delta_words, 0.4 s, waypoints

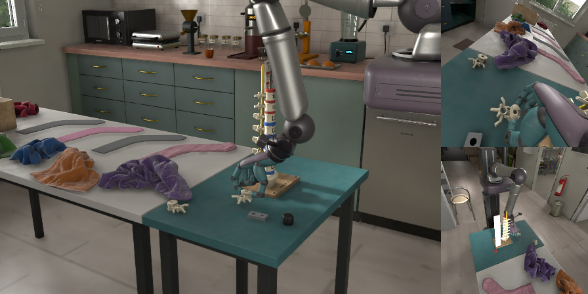R 62 540 1205, -17 97 -16, -72 -1 69, 15, tips 17 26 107, 17 66 108, 6 44 64, -10 42 57, -22 41 52. Base. Camera 561, 0 32 95, 100 1 0

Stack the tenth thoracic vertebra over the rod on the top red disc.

R right 3 up 104 near 5 tipaway 1 cw 26 tipleft 1 close 15t501508497i501491497m500500500r499501499l500500499 B500500500
